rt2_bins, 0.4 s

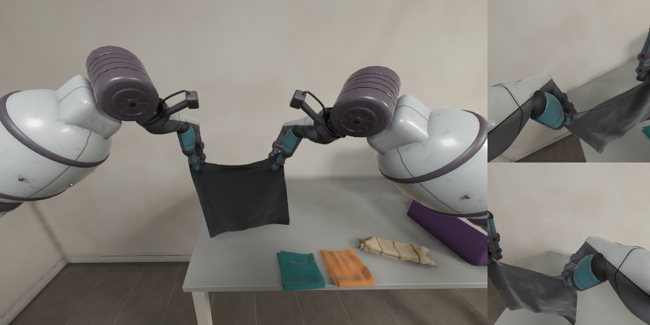R 685 -89 1188, 17 39 -90, 98 -4 17, 0, tips 21 54 153, 32 64 155, 6 61 155. L 684 129 1190, 15 -16 -98, -99 1 -15, 0, tips 20 -50 154, 33 -63 155, 6 -62 155. Base. Head 0 24. Camera 239 0 1388, 91 0 -41, 0 -100 0

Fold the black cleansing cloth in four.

0 100 132 110 121 152 134 255 128 128 128 128 128 128 128 128 128 98 132 109 125 149 128 255 128 128 128 128 128 128 128 128 128 128 128 128 128 128
